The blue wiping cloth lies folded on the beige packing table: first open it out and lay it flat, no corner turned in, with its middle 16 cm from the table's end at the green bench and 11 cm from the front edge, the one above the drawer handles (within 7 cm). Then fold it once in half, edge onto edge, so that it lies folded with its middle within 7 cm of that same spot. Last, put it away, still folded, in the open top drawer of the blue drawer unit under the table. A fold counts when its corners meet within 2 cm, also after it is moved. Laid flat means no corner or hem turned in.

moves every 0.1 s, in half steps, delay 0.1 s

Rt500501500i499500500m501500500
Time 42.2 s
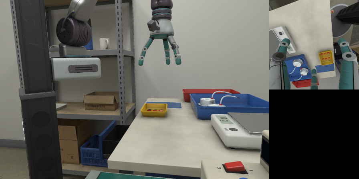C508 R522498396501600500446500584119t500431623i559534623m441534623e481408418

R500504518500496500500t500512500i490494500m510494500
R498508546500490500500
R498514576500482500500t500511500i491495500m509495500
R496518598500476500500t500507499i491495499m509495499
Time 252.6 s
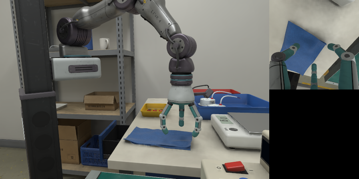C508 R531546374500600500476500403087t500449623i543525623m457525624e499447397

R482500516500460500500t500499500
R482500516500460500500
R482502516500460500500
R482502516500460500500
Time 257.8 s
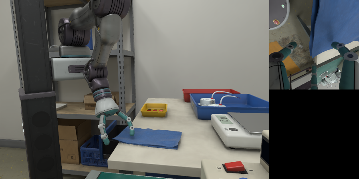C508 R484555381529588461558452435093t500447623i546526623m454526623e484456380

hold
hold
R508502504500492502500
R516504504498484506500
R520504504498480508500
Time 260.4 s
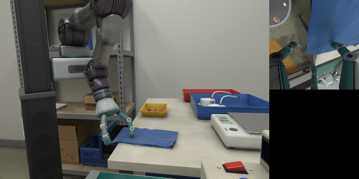C508 R483556382529588461561452437092t500447623i545526623m454526623e485457381

hold
R508504498498500498500t500495500i506503500m495503500
R518508496498502496500
R524506494500502494500
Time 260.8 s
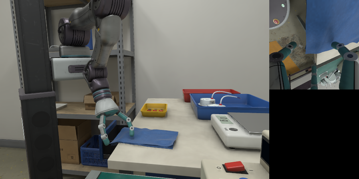C508 R484556381530587461560451437097t500444623i548528623m452528623e485458381

R528502496500500494500t500498500
R528498496498498496500
R528498498498496496500
R528498498
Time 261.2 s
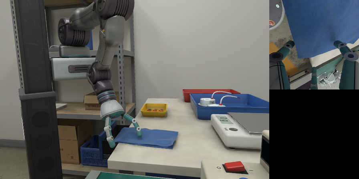C508 R489557380533586461558449437104t500441623i551529623m449529623e487457383

R526496498500498498500
R518486498
R508476500502498502500
R502472502502498504500
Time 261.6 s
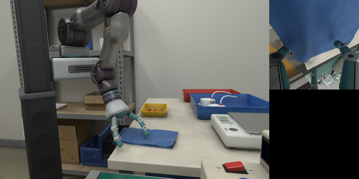C508 R494555379535585461558448438104t500441623i551529623m449529623e489454385

R504472500502496504500
R506476500504494506500
R508480500504494508500
R506488500
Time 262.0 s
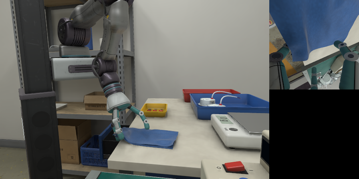C508 R494550379533587464562451438104t500441623i551529623m449529623e488446386

hold
hold
hold
R494508504
R486514504498502500500
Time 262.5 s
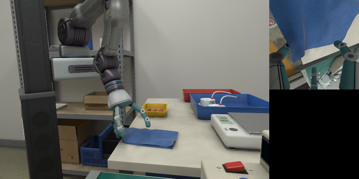C508 R495548379532588465564453439104t500441623i551529623m449529623e488444387

R482518504
R482520504498502500500
R484522506498502500500
R482520506
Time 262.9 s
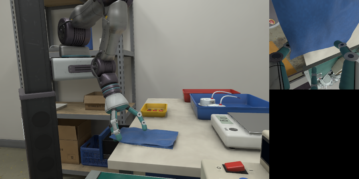C508 R492552380531588464563452438104t500441623i551529623m449529623e488449385

R480516506
R478510504498500502500
R476504506498500502500
R476502506498500502500
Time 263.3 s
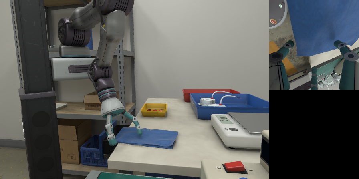C508 R488555381531588463563452439104t500441623i551529623m449529623e487454383

R484500504
hold
hold
R500500502500500500500
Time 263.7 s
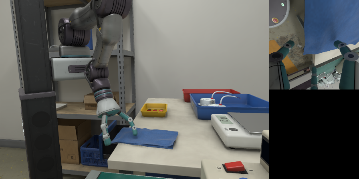C508 R485556382530588462563452439104t500441623i551529623m449529623e485456381

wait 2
R500504502500496504500
R498508504500490506500
R498510504
R500510504
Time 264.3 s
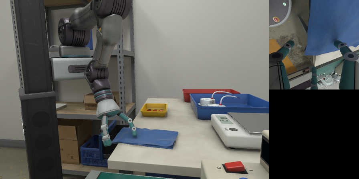C508 R484557382529588463567454442104t500441623i551529623m449529623e485457381

hold
hold
R500502500
hold
hold
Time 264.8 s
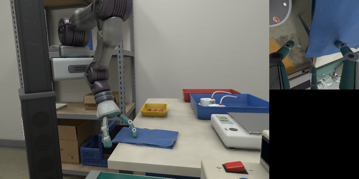C508 R485558383529588463567454442104t500441623i552530623m449529623e486458381

R504502498
R510502496
R512502496i499499501
R510502496500498500500
R506502498
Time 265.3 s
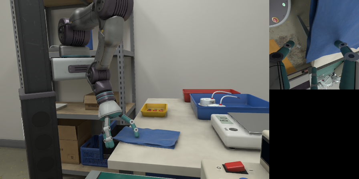C508 R486558382530588463567453442105t500441623i552530623m449529623e487458382

R502500498
R500496498i498499501
R498490496500502500500i498499500
R494488494500510496500
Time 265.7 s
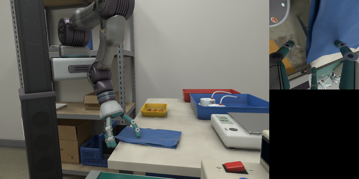C508 R487557382530588464567453442104t500441623i551530623m449529623e487457383

R492490494500516492500i500500499
R494494496498512492500i501501500
R498498500
hold
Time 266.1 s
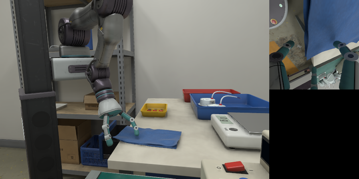C508 R486555381531587461560450437104t500441623i550529623m449529623e486457382

hold
R510504496500500498500
R520506492
R526504490500500496500
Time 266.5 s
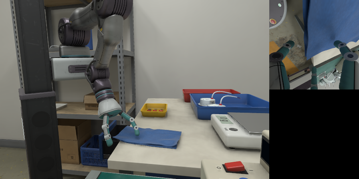C508 R487556381531586461560450437104t500441623i551529623m449529623e486457382

R526498492498500496500
R524494496498498496500
R524492498
R516484498
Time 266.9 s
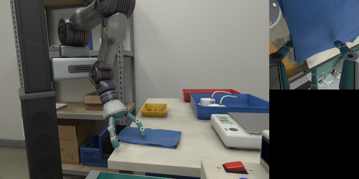C508 R492556379534585460559448438104t500441623i551529623m449529623e488456383

R508476500502498500500
R504472502502498502500
R504474502502496504500
R508478502502494506500
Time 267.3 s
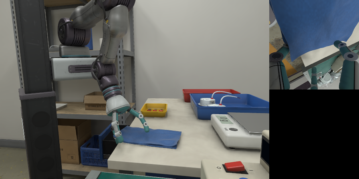C508 R494552378534586461559448438104t500441623i551529623m449529623e488450385

R510482500504494506500
R508488500
hold
hold
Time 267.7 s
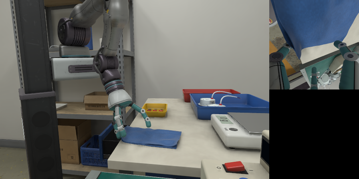C508 R496548378533588464563452439104t500441623i551529623m449529623e488443387

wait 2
R502502504500494504500t500512500i490494500m510494500
R502504506502490508500
R502504508502488510500t500511500i491495500m510494500
R502504508502488508500t500505500i491495500m510494500
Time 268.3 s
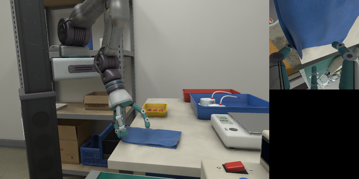C508 R496549379531589466567454442085t500451623i543525623m457525623e488443388

R502504508502488508500t500503500i490494500m510494500
R502504508502488508500t500503500i490494500m510494500
R502502508502488508500t500506500i490494500m509495500
R500502508502488508500t500508500i496497500m504497500
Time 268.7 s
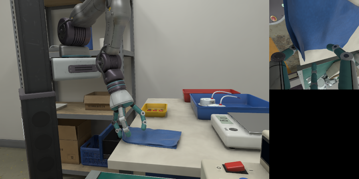C508 R496549381528591470575459447066t500455623i533519624m468519623e489442389

R500504506502488510500t500508500i496497500m504498500
R500504506502488510500t500503500i495497499m505497499
R500504506502488508500t500513497i480489493m519489493
R500502508502488508500t500504500i498499500m502499500
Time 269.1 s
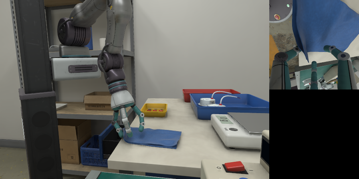C508 R496550382526593474581464453054t500463623i528516623m472516623e489441389

R498502508504488508500t500513497i488493496m512493496
R498502506504488508500t500499501i509505503m491505503
R498504506502488508500
R498502506502486508500
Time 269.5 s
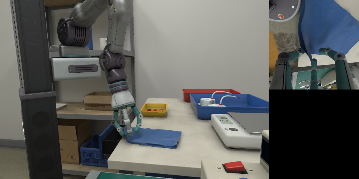C508 R495551383522595478587471460036t500472622i520512622m480511621e489440390

R498502506502486508500
R498502506502488508500i502501500
hold
R500500502502498502500
